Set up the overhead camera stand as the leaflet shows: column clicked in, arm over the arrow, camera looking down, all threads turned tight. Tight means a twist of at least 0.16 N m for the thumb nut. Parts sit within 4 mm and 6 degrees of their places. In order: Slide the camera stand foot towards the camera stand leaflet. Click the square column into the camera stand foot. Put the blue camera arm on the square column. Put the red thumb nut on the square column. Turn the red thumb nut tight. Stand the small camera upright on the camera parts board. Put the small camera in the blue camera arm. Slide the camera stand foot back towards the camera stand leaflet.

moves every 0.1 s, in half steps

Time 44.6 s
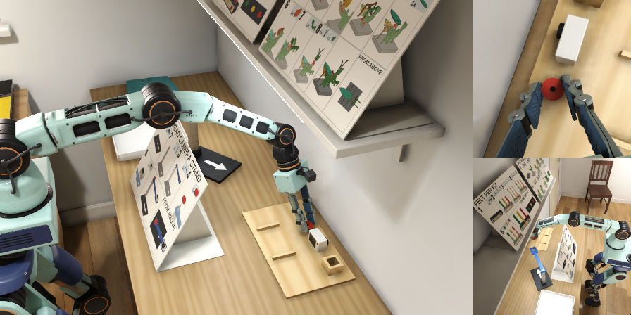C536 R553752519532592476439500420032e454652512

hold
hold
R500488500
R500472500
R495444503502498500500
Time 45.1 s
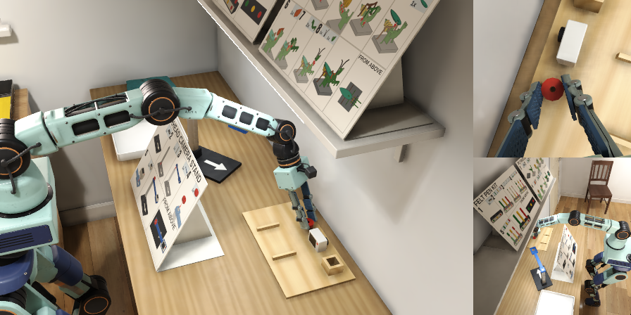C536 R553748519532592476440500420032e454650512

R487428506506496501500
R462426518516488503500
R435440534526480504500
R417448545530474505500
R410454550526470504500
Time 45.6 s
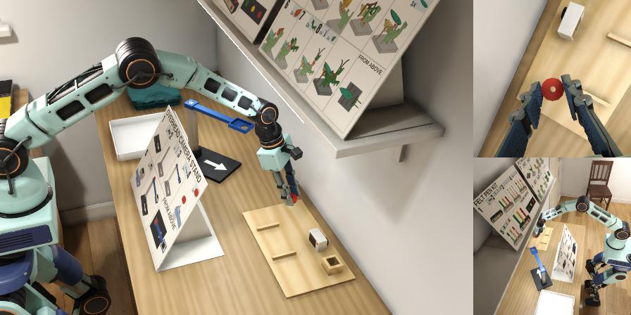C536 R538730527533594499454515413032e446621504

R410460552512464502500
R410462552496460499500
R412460554485458495500
R414458554477458494500
R415460556475460494500
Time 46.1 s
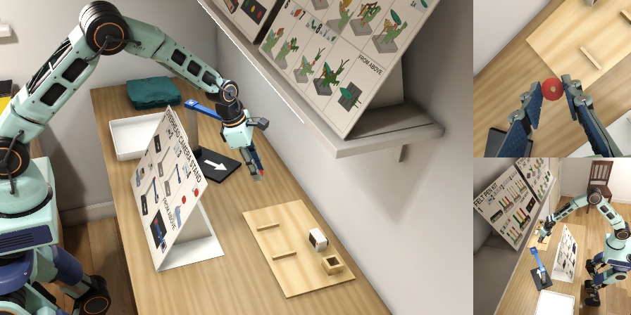C536 R514719541536593503491507401032e431601504

R419460559479460494500
R420460561485462495500
R424458564489464496500e440464518
R425458568489462492500e436466517
R427456571490462486500
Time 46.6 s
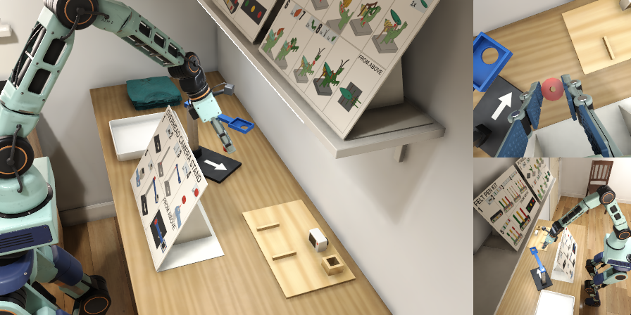C536 R493708559542591505527493404032e413590511

R431454573491462480500
R436452576492462478500
R441458581493462485500
R447462586494464497500
R452466593500466510500
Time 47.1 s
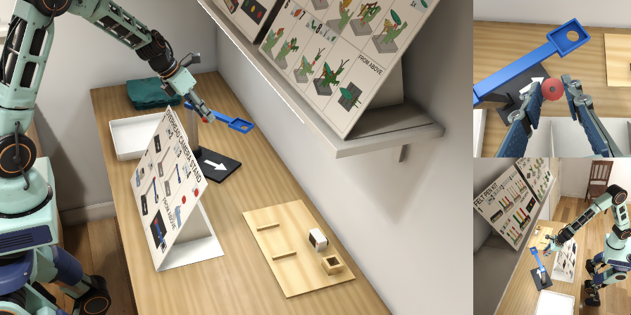C536 R476696582549586516557483420032e399584513

R454468594503466519500
R454470594505466521500
R456472594506466521500
R462490581507472517500
R471506562506478513500
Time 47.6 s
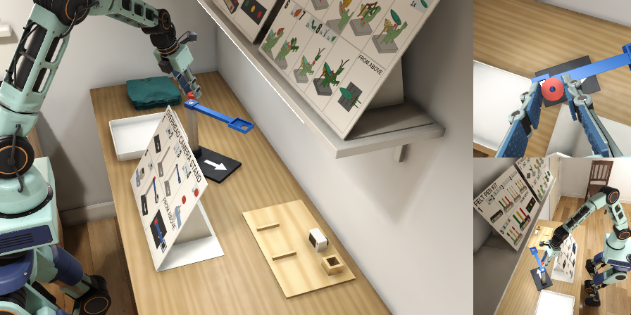C536 R464690605527591530579497439032e409588512

R483518538505486507500
R493522515
R500516502
R500506498
hold
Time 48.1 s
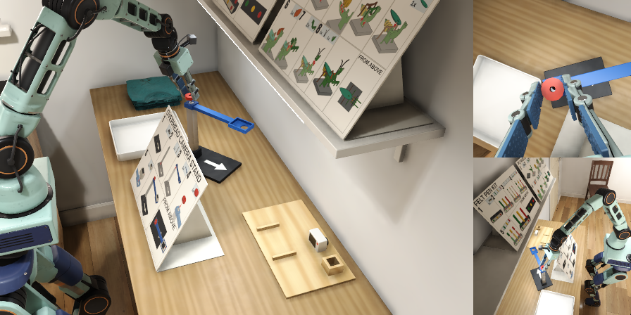C536 R463694608524591533582499443032e412591514

hold
R500502500
R502504500500500502500
R504508501497500504500
R506510501
R502510500500500502500e517508497
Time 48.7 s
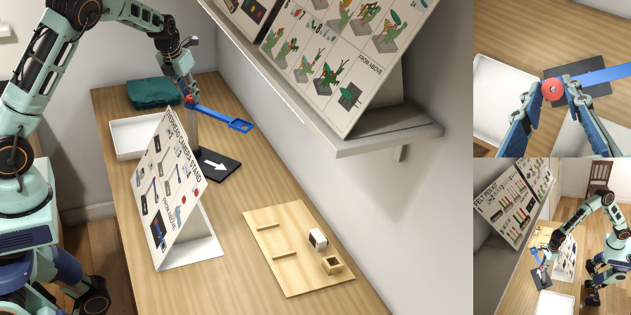C536 R463695608522592532582500443032e414592515

R500506500
R500506500
hold
R500500500
hold
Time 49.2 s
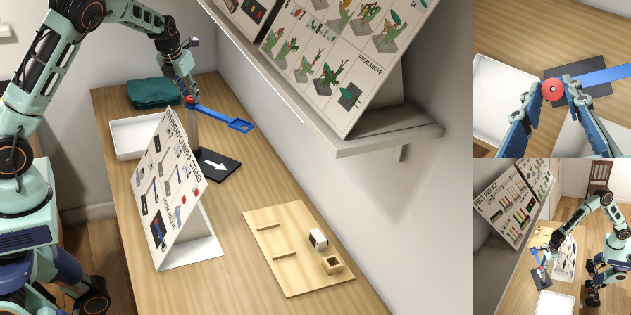C536 R463696609522592532582500443032e415593514

hold
hold
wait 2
R500502500500510500500
R500504500500522502500
R500504500500536502500
